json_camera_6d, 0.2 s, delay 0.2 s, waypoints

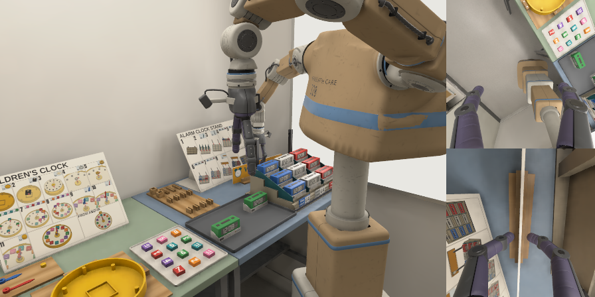R 182 63 1678, 4 96 28, 59 20 -78, 22, tips 0 -19 146, 0 19 147. L 43 18 700, 4 96 28, -17 -27 95, 126, tips 0 75 146, 0 -74 147. Base. Camera 636, -3 -96 -29
{"right": {"position": [0.182, 0.063, 1.678], "rotation": [0.806, -0.200, 0.558, 0.591, 0.204, -0.780], "gripper": 0.022, "thumb": [0.000, -0.019, 0.146], "index": [0.000, 0.019, 0.147]}, "left": {"position": [0.043, 0.018, 0.700], "rotation": [-0.985, 0.082, -0.151, -0.168, -0.275, 0.947], "gripper": 0.126, "thumb": [0.000, 0.075, 0.146], "index": [0.000, -0.074, 0.147]}, "base": [0.000, 0.000, 0.000]}

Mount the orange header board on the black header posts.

{"right": {"position": [0.182, 0.084, 1.685], "rotation": [0.799, -0.197, 0.568, 0.600, 0.206, -0.773], "gripper": 0.021, "thumb": [0.000, -0.019, 0.147], "index": [0.000, 0.019, 0.147]}, "left": {"position": [0.042, 0.018, 0.700], "rotation": [-0.985, 0.081, -0.152, -0.168, -0.276, 0.946], "gripper": 0.126, "thumb": [0.000, 0.075, 0.146], "index": [0.000, -0.074, 0.147]}, "base": [0.000, 0.000, 0.000]}
